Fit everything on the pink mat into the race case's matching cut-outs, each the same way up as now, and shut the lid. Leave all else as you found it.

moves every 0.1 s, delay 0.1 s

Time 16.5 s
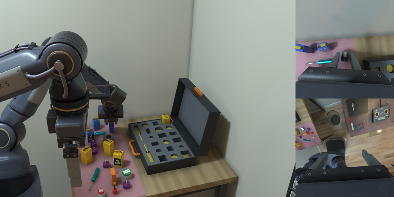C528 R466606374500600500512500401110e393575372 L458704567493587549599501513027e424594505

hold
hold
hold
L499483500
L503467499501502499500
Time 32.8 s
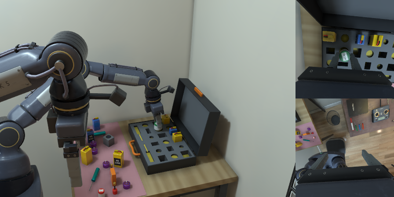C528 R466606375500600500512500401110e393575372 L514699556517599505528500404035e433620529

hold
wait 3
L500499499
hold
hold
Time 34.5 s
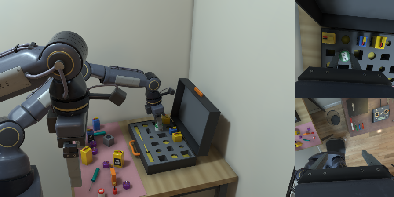C528 R466606375500600500512500401110e393575372 L514702556517599504528499404035e433622529

L499502499
hold
hold
hold
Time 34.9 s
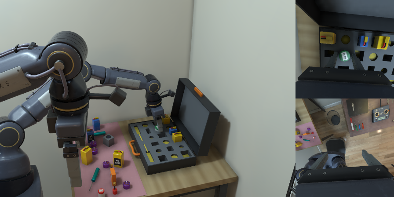C528 R466606375500600500512500401110e393575372 L514704555517599504528499404046e434622529

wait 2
L489491497500498500500
L477484494500495500500
L462486490501491500500
L450493487500488500514e465462498
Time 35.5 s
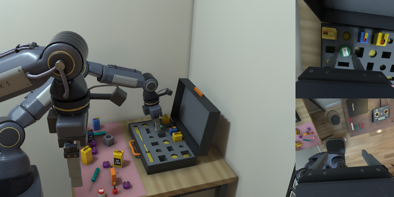C528 R466606375500600500512500401110e393575372 L508700554516598505533500406046e426613529

L444497485500485500500e462462495
L442498485500484500500
L443499485500483501500
L443500485499483501500
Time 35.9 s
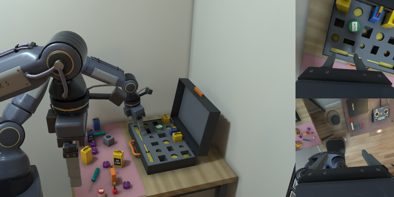C528 R466606375500600500512500401110e393575372 L485699548515598509553500415060e411597525

L444502485499485500500
L447503486500487500500
L459505489500490501500
L474506492500494501500
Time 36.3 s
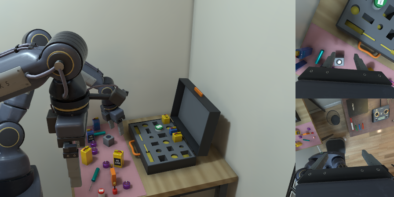C528 R466606374500600500512500401110e393575372 L465700543513598512569499427060e401590521

L487504496
hold
hold
hold
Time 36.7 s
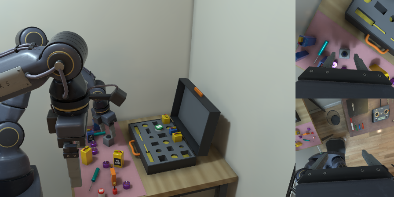C528 R466606374500600500512500401110e393575372 L458702541512598513572500431060e398588519

L499513499
L499523499500499500471
L499519500
L500508500
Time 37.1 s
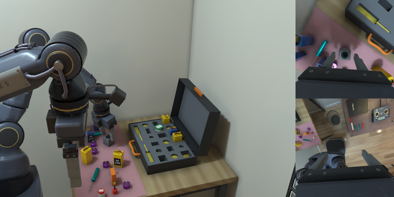C528 R466606374500600500512500401110e393575372 L458707541512599512573500431060e401590520

hold
hold
L499499500
hold
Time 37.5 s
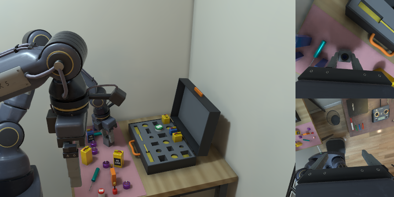C528 R466606374500600500512500401110e393575372 L458709541512599513573500432040e403591521

hold
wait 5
L503484499500501500500
L509470496500503500500
L523466490500505500500
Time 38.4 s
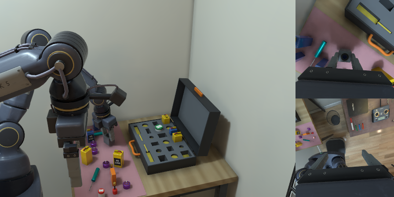C528 R466606375500600500512500401110e393575372 L459705541512598512572500431039e402590520

L538472485500507500500
L549481482500509500500
L552489480500510500500e529514503
L552495480500510499500
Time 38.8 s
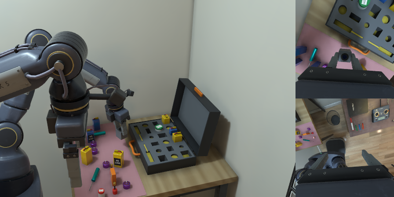C528 R466606374500600500512500401110e393575372 L476695535513599511564500423039e404590518

L552497480500510499500
L552498480500510499500
L554499479500511499500
L553499480500511499500
